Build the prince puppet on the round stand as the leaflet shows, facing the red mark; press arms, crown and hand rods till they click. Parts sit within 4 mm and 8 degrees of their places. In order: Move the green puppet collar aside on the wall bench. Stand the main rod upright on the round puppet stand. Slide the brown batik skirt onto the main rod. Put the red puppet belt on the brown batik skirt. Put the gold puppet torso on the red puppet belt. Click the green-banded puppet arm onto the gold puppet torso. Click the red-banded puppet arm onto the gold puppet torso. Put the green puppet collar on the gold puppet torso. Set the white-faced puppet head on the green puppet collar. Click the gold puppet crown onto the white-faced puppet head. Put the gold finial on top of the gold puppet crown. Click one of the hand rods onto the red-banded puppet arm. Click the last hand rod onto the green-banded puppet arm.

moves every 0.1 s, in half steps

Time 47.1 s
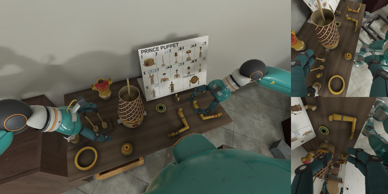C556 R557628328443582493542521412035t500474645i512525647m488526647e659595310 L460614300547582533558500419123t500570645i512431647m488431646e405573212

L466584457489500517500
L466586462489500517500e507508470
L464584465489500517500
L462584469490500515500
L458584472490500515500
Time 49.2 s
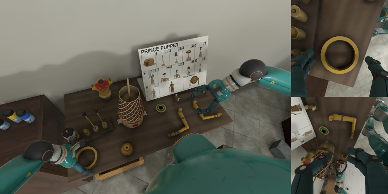C556 R557628329443582493542521412035t500474645i512525647m488526647e659595310 L434668283519597514558501418123t500570645i512431647m488431646e406581208

L505526503i500505500
L504514502t500497500i500505500m500505500
Lt500498500i500505500m500505500
L500500500t500498500i500505500m500505500
Lt500497500i500505500m500505500
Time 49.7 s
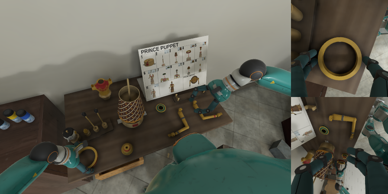C556 R557628329443582493542521412035t500474645i512525647m488526647e659595310 L435673283519597515558501418106t500563646i512440647m488441646e407584209

Lt500497500i500505500m500505500
Lt500497500i500505500m500506500
Lt500497500i500505500m500506500
Lt500496500i500505500m500506500
Lt500496500i500505500m500506500
Lt500501500i500505500m500501500
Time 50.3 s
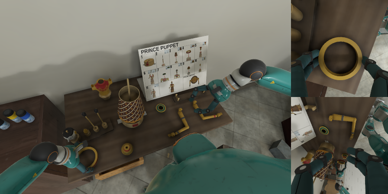C556 R557628329443582493542521412035t500474645i512525647m488526647e659595310 L435673283519597515558501418096t500559646i512446647m488447646e407584209

Lt500496501i500503501m500504501
Lt500489501i500506501m500508501
Lt500483501i500509501m500512501
L500500500t500485501i500510500
L500488500t500485500i500513500m500514500
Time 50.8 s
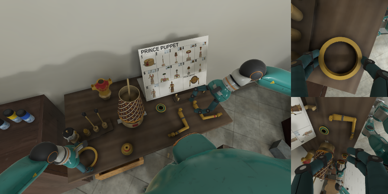C556 R557628329443582493542521412035t500474645i512525647m488526647e659595310 L434673283519597515558502418093t500557646i512447647m488447646e407584209

L500474500
L500468500
L500470500i500512500
L500482500
hold
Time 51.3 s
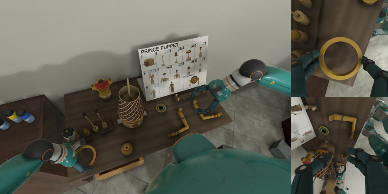C556 R557628329443582493542521412035t500474645i512525647m488526647e659595310 L434666283519597515558501418092t500558645i512448647m488448646e406578209

hold
L515484506500498500500
L532466512500496500500
L550448521500494500500
L561436525498492499500
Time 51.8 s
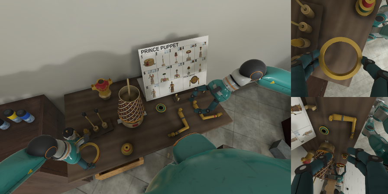C556 R557628329443582493542521412035t500474645i512525647m488526647e659595310 L441659286518597516560501420092t500558645i512448647m488448646e406576211

L566428530498490499500
L568426530500490500500
Re500498500 L565426531500490500500e492500554
Re497506501 L559426533500490500500e494546555
L556426536500492500500e495576567
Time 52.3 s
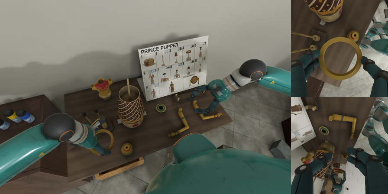C556 R557628329443582493542521412035t500474645i512525647m488526647e659595310 L459639294517597517568501426092t500558645i512448647m488448646e404575225

L556428536500492500500e501562589
L555426537500492500500e507530600
L554424539500490500500e513512610
L554422544500490500500
L554420544500490500500
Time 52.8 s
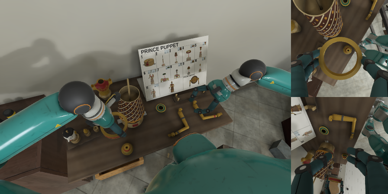C556 R557628328443582492542521411035t500474645i512525647m488526647e659596310 L474618305515597517574501432092t500558645i512448647m488448646e406584254

L553416545503490499500
L552416547501488498500e536442595
L551416549500488500500e537416580
L549416548500488500500e539412568
L546416551501488498500e543416556
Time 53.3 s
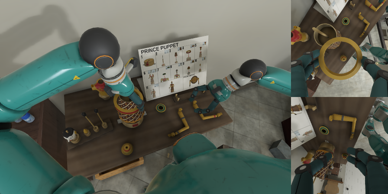C556 R557628329443582493542521412035t500474645i512525647m488526647e659596309 L488595317513597519581500441092t500558645i512448647m488448646e417568279

L542418553501486498500e547418549
L540416557503484499500e550418542
L537420560500482500500e551420533
L517436563500482500500
L491466565503484499500
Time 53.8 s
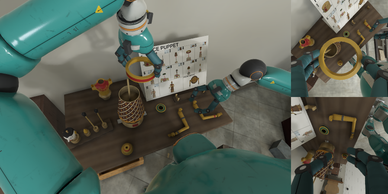C556 R557628329443582493542521412035t500474645i512525647m488526647e659596310 L498574333510597520589500454092t500558645i512448647m488448646e430548290

L465514550503490499500
L448556518
L445582497
L455586488
L472584490
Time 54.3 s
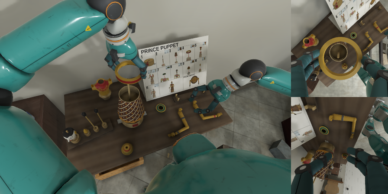C556 R556628329443582493542521412035t500474645i512525647m488526647e659596309 L487586339510597522591500458092t500558645i512448647m488448646e422556284

L489578494
L498574499
L500574500498500499500
L500566500
L501554498
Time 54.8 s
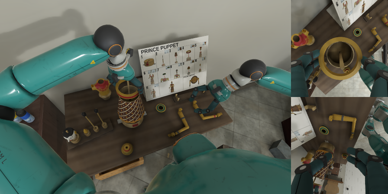C556 R557628329443582493542521412035t500474645i512525647m488526647e659596309 L484609338510597521591500458092t500558645i512448647m488448646e419566282

L501534498
L500514500
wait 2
Lt500484501m500512500
L500502500
L502506501502500501500
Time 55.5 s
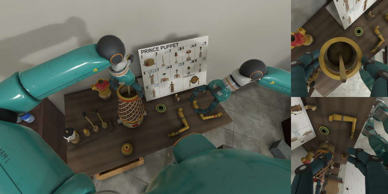C556 R557628329443582493542521412035t500474645i512525647m488526647e659596309 L484614338510597521591500458092t500558645i512448647m488448646e419568282

L503512499
L501514498
L498514499
L498512499
hold
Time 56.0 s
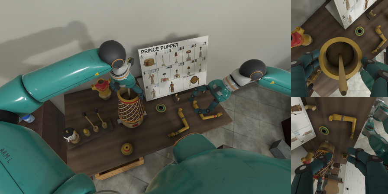C556 R557628329443582493542521412035t500474645i512525647m488526647e659596309 L484617338509597522591501458092t500558645i512448647m488448646e418570281

L500502500
hold
hold
Lt500492501i500506500m500506500
Lt500499500i500500501m500500501
Lt500502500i500498500m500498500
Lt500503500i500497500m500497500
Lt500504500i500497500m500497500
Lt500505500i500494500m500494500
Lt500502500
Lt500499500
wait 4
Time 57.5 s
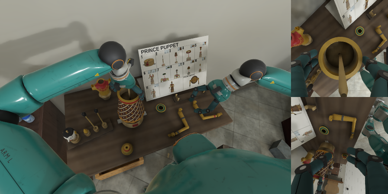C556 R557628329443582493542521412035t500474645i512525647m488526647e659596309 L484618338509597522591501458104t500562645i512440647m488440647e418570281

L497478496
L494454490t500494500i500503499m500504500
L489434486499506497500t500488500i500511499m500512500
L482424486499512493500i500511500
L460438499502520488500t500497501i500501501m500502501
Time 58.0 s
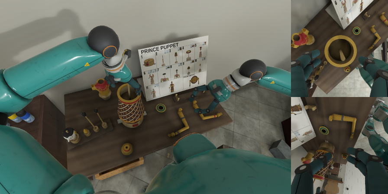C556 R557628329443582493542521412035t500474645i512525647m488526647e659596309 L482604335513597521589498454087t500552645i512448646m488449647e417564278

L438464515505526482500t500503500i500503500m500502500
L422500529506526480500t500502500i500503500m500502500
L417528543508522484500t500499500i500504500
L419546548509518487500t500495500i500502500
L423554548510516489500t500493500i500504500m500504500
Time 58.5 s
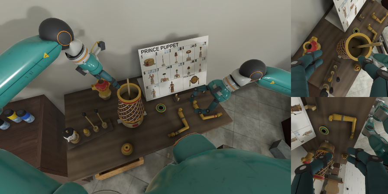C556 R557628329443582493542521411035t500474645i512525647m488526647e659596309 L462605344532592523576489436084t500552646i512451647m488452647e410568265

L430562547512514490500t500497500i500501500m500501500
L432566548514512491500t500497500i500503500m500503500
L437570548514512494500t500501500i500499500m500499500
L441572548516512495500
L451572547515510497500
